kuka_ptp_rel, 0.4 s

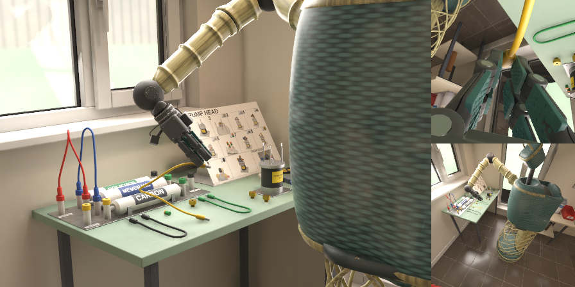R joints 122 32 39 110 125 87 -153, 580 -237 984, -52 -33 -79, 46 -88 7, 13. Torso joints 690. Base. Camera -201 1024 1316, 49 -85 -19, -87 -50 -2

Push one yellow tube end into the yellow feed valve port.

PTP_REL {A1 16.52, A2 11.02, A3 -0.72, A4 14.45, A5 -9.63, A6 -10.16, A7 14.65}
GRIP(0.0)
SET_torso({t1 1.5})
